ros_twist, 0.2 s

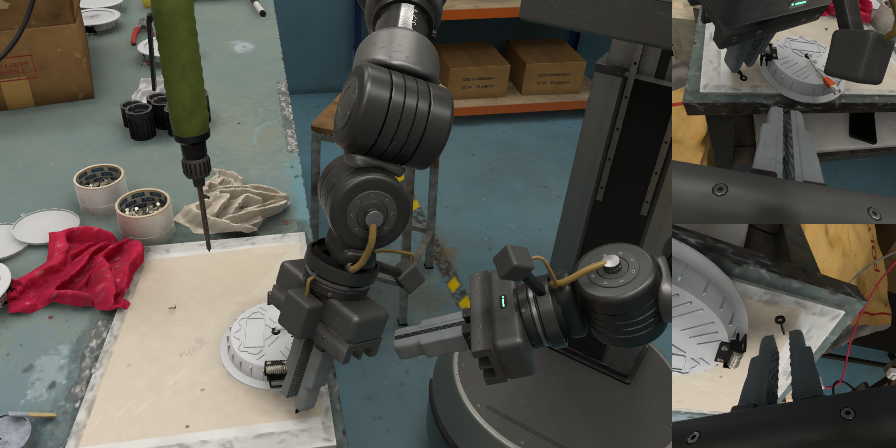R 739 -91 814, 37 -8 -93, 20 98 0, 11. L 640 -30 839, 44 -79 -42, -87 -49 0, 4. Camera 1069 211 1327, -65 -50 -57, -61 79 0

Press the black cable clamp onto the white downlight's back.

right_twist: {linear: {x: 0.000, y: 0.000, z: -0.040}, angular: {x: 0.00, y: 0.00, z: -0.06}}
right_gripper: {position: 0.011}
left_twist: {linear: {x: 0.000, y: 0.000, z: 0.000}, angular: {x: 0.00, y: 0.00, z: 0.00}}
left_gripper: {position: 0.007}
